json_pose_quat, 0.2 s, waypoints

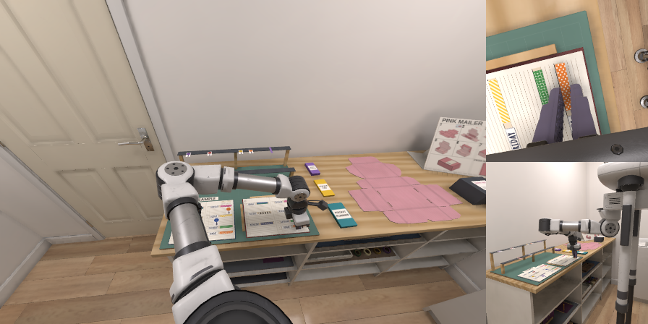R 592 -250 869, -1 -22 -98, -100 -1 1, 10. Base. Camera 256 -6 1477, 78 -5 -63, -7 -100 0
{"arm": {"position": [0.592, -0.250, 0.869], "rotation": [0.079, 0.706, -0.700, 0.074], "gripper": 0.010}, "base": [0.000, 0.000, 0.000]}

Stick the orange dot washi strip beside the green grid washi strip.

{"arm": {"position": [0.593, -0.250, 0.868], "rotation": [0.079, 0.706, -0.700, 0.075], "gripper": 0.017}}
